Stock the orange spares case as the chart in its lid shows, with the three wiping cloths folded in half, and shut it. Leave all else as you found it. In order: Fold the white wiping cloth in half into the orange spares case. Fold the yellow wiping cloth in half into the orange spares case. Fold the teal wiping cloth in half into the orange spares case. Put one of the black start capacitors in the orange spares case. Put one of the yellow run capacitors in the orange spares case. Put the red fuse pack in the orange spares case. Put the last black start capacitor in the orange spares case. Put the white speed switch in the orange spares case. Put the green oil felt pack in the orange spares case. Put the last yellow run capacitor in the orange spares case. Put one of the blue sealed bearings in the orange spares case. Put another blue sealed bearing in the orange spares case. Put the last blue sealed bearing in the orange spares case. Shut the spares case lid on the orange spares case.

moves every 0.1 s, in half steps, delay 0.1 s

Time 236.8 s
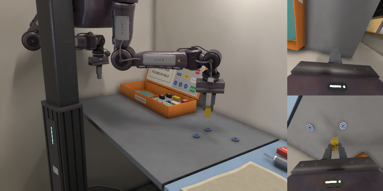C517 R567592511501600510401500511021e476540514 L435584618500600500425500434000e363527566

R468500576502478501500e480500474
R468502576499478502500e484500470
R468504573497476500500e489500467
R468504573498476499500e498500466
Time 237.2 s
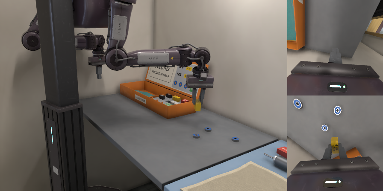C517 R561591527499600509400500495021e472540511 L435584618500600500425500434000e363527566

R468504573498478499500e506500468
R468504573497478500500e515502471
R468504573496476499500
R471504573496476499500
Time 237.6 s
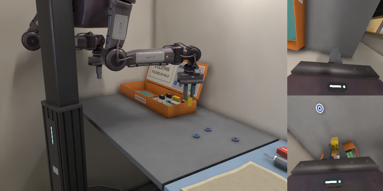C517 R552592546498600506403500475021e472540504 L435584618500600500425500434000e363527566

R471504573497478500500
R470504574498480499500
R470506574498482499500
R470510574498482499500
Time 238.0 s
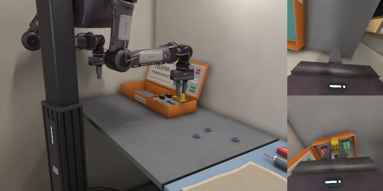C517 R546592561499600503408500461021e477541502 L435584618500600500425500434000e363527566

R470512574498482499500
R469516572498484499500
R473524564498490499500
R477530554500496500500
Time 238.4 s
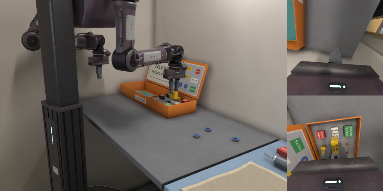C517 R539595578500600500414500449021e483541506 L435584618500600500425500434000e363527566

R485530535
R495528512
R498518499
hold
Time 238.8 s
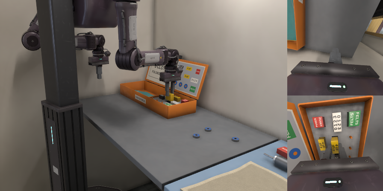C517 R536601587500600500415500447021e485541511 L435584618500600500425500434000e363527566

R500502497
hold
hold
hold
R500500497
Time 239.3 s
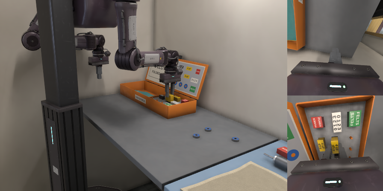C517 R536602587500600500415500447021e485541511 L435584618500600500425500434000e363527566

hold
R500500497
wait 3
R500504497
R500506497
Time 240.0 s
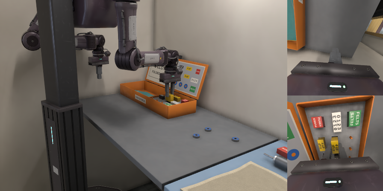C517 R536601587500600500415500447021e485541511 L435584618500600500425500434000e363527566

R500506497
R500506497
R500506497
hold
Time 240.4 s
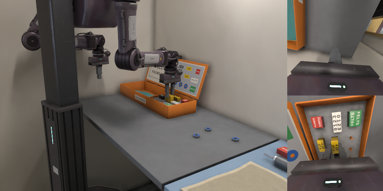C517 R536602587500600500415500447021e485541511 L435584618500600500425500434000e363527566

R500506497
R500508497
R500510497
R501510498
